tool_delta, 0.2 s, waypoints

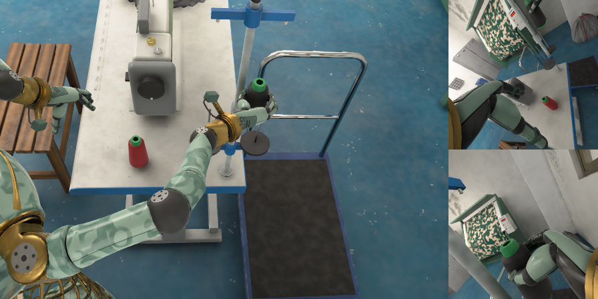R 140 741 647, 15 23 96, 99 0 -16, 39, tips 13 12 104, 17 62 105, 3 64 106. L -280 799 598, 0 100 0, -67 0 -75, 81, tips 13 10 103, 18 -89 104, 3 -89 105. Camera 1941, 7 83 55, 100 -8 0

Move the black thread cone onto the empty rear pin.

R501523536499500500485t502523495i499485497m500491498 L498498501500500500500
